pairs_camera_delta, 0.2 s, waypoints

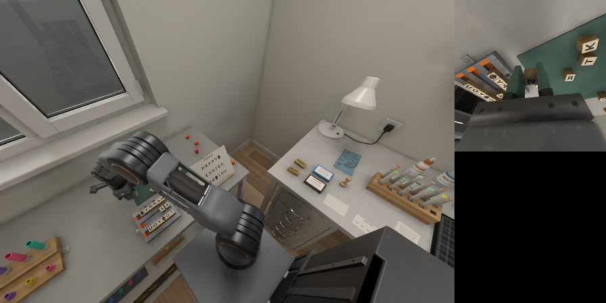R -446 197 720, 0 66 75, -46 -67 59, 23. Base. Camera 742, 0 -66 -75

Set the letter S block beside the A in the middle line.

position x=+30 y=+11 z=-17 rotation rx=-1.3 ry=-1.6 rz=-3.6 grip=-4 | base forward=+0 left=+0 turn_left=+0.0
